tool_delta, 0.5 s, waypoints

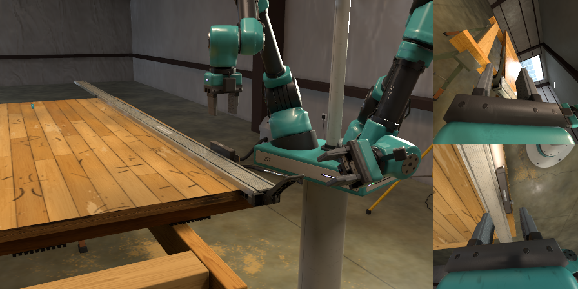R 18 208 1210, 0 100 1, 90 0 44, 50. L 239 272 864, -90 0 -44, -26 -81 53, 45. Camera 1247, 0 25 97, 100 0 0

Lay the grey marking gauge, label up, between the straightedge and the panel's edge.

R500500492500500500500 L500500500
